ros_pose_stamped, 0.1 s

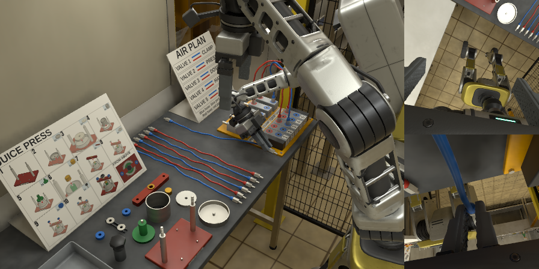R 363 -286 71, -71 18 -68, -25 -97 0, 11. L 361 181 564, 0 0 -100, 0 -100 0, 110. Base. Camera 183 828 952, 28 -75 -60, -93 -36 0
right_pose: {position: {x: 0.3633, y: -0.2856, z: 0.0709}, orientation: {x: -0.911, y: 0.114, z: 0.394, w: 0.048}}
right_gripper: {position: 0.0110}
left_pose: {position: {x: 0.3613, y: 0.1814, z: 0.5635}, orientation: {x: 1.000, y: 0.001, z: 0.000, w: 0.000}}
left_gripper: {position: 0.1100}
base: {forward: 0.0000, left: 0.0000, turn_left: 0.000}

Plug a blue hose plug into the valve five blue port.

right_pose: {position: {x: 0.3507, y: -0.2869, z: 0.1268}, orientation: {x: -0.944, y: 0.117, z: 0.305, w: 0.039}}
right_gripper: {position: 0.0000}
left_pose: {position: {x: 0.3608, y: 0.1815, z: 0.5635}, orientation: {x: 1.000, y: 0.001, z: 0.000, w: 0.000}}
base: {forward: 0.0000, left: 0.0001, turn_left: 0.000}
